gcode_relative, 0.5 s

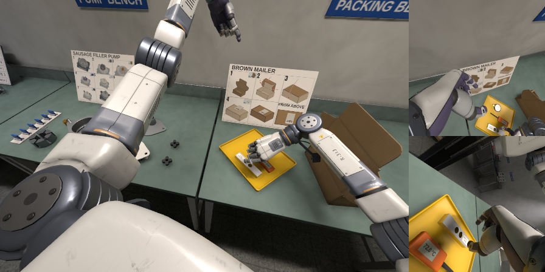R 509 76 80, 9 52 -85, -95 31 9, 29, tips 15 17 124, 15 77 125, 6 43 75, -10 40 67, -21 39 60. L 715 294 425, -13 -69 -71, -86 -28 42, 32, tips 15 -14 125, 15 -80 125, 6 -43 74, -10 -40 66, -21 -39 60. Base. Head 34 47. Camera 116 44 579, 56 37 -74, 55 -83 0

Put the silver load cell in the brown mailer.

T1 G91 G1 X-0.1 Y-0.1 Z-52.2 A0.0 B0.0 C0.0 S28.7
T1 M100 (ring) 0.1 0.1 -1.1
T2 G91 G1 X0.0 Y0.0 Z0.0 A0.0 B0.0 C0.0 S32.1
